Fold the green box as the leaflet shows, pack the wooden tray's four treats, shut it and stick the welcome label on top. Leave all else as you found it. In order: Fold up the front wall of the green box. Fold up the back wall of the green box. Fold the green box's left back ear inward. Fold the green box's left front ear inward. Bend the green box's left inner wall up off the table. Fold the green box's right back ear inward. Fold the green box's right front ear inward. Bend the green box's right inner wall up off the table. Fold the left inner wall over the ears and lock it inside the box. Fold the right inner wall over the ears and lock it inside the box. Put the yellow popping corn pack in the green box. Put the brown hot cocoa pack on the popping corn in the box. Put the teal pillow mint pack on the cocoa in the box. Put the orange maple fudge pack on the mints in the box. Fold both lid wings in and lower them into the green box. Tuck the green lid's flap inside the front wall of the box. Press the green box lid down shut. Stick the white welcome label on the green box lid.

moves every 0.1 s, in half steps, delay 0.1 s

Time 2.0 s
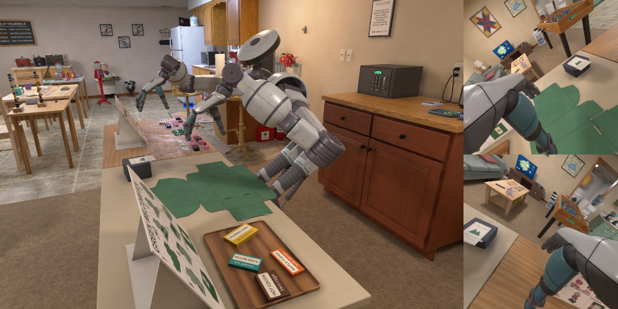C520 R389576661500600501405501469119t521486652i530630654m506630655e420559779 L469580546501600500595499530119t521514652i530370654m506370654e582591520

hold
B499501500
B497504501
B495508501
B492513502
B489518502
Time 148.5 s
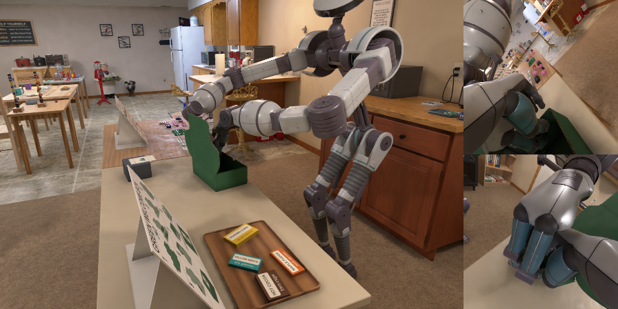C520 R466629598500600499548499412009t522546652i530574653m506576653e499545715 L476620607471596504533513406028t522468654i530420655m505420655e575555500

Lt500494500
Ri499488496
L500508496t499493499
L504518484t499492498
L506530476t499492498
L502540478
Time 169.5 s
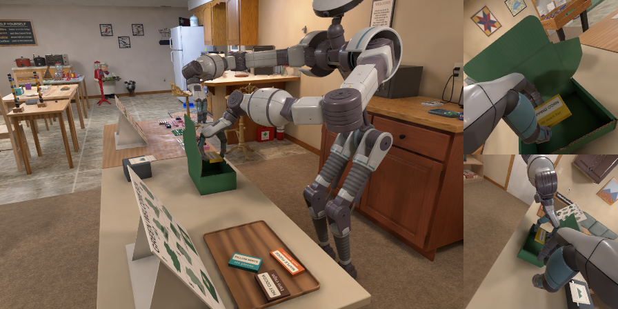C520 R458583625500600500523500403034t522531653i529586654m506586655e507522744 L473614563498600499594502533054t521484653i529410655m506410655e583549491

L500598496e506544514
L504594496e508544514
L502572498e506534512
L500548498e504522510
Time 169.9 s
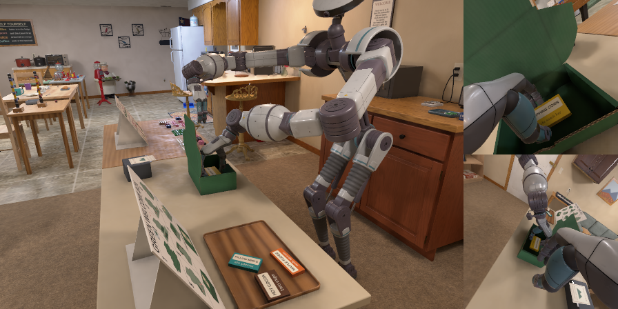C520 R458583625500600500523500403034t522531653i529586654m506586655e507522744 L473632562498600499594502533054t521484653i529410655m506410655e584557494

L500532498e502514506
L500524500
L502514500
hold
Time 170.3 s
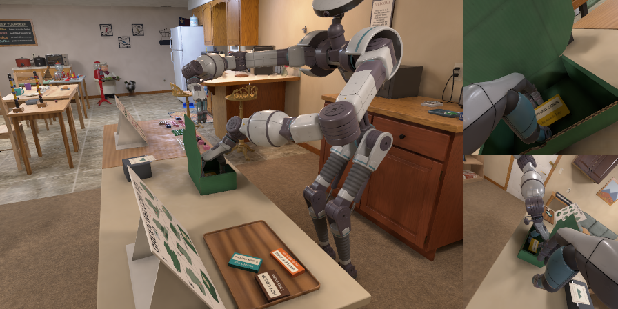C520 R458583625500600500523500403034t522531653i529586654m506586655e507522743 L473636562498600499594502533054t521484653i529410655m506410655e584559495

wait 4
L500504500t501495500i500504499
Lt500498500i500501500m500501500
Lt500501500i500499500m500499500
hold
Lt500501500i500499500m500499500
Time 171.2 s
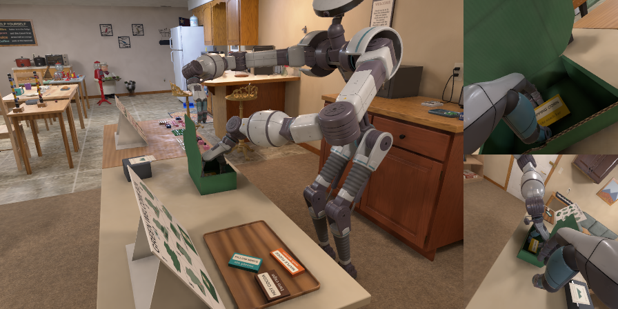C520 R458583625500600500523500403034t522531653i529586654m506586655e507522743 L473636562498600500594502533056t521485653i529408655m506408655e584559495

Lt500501500i500499500m500499500
Lt500504500i500497500m500497500
Lt500507500i500492500m500492500
Lt501509500i500490500m500490500
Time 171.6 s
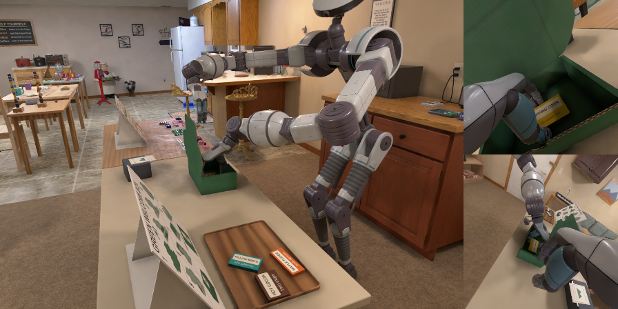C520 R458583625500600500523500403034t522531653i529586654m506586655e507522743 L473636562498600500594502533061t521487653i529404655m506405655e584559495

hold
Lt501507500m500493499
hold
L502496498m500496499
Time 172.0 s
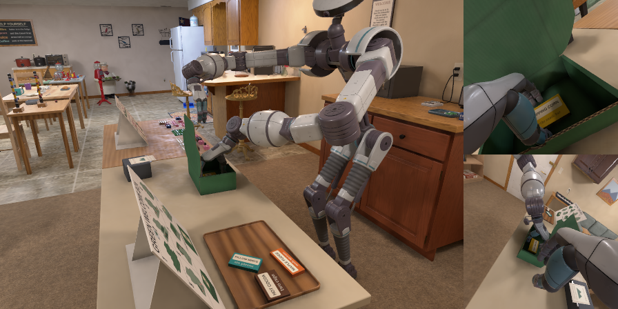C520 R458583625500600500523500403034t522531653i529586654m506586655e507522744 L473636562498600500594502533075t521493653i530397655m506397654e584559495

L502458498t500496500m500499500
L500412500t500494500i500501499m500502500e496460482
L500380502t500491500i500503499m500503500e492442480
L506380500i500503500m500503500e494442480
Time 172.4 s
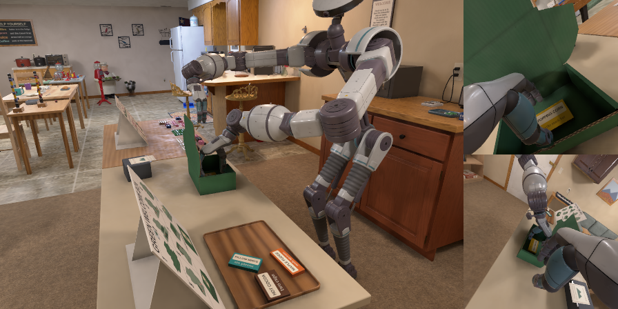C520 R458583625500600500523500403034t522531653i529586654m506586655e507522743 L473622562497600499594503533069t522488653i530399654m506397654e583553492

L518386496t500499500i500499500m500500501e504446476
L532402486t500502500i500496500m500498500e518452468
L545434453t500503500m500497500e547462457
L553474419e577474447
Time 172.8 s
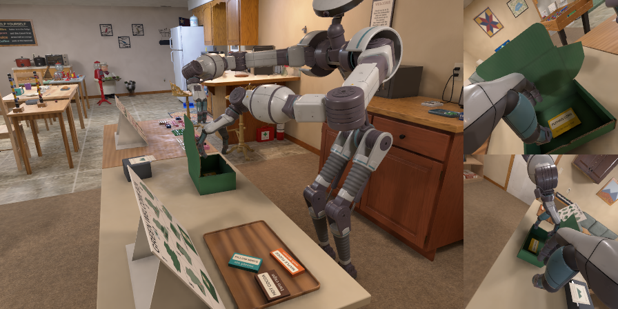C520 R458583625500600500523500403034t522531653i529586654m506586655e507522744 L479602559497600499594503533070t522487653i530396654m506397654e588543486

L559502397e595482443
L557508393t500501500e599482447
L557512395e601482453
L555510395e601480459
